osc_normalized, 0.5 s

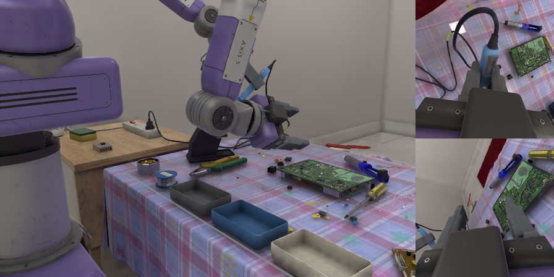R 499 -237 143, 96 -1 -28, -23 -58 -78, 66. L 641 28 206, 41 -46 -79, -55 -81 19, 19. Camera -79 -738 317, 56 79 -25, 81 -58 -4

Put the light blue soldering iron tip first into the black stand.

[0.000, 0.000, 0.000, 0.000, 0.000, 0.000, -0.40, -0.091, 0.046, -0.106, 0.000, 0.000, 0.000, 1.00]
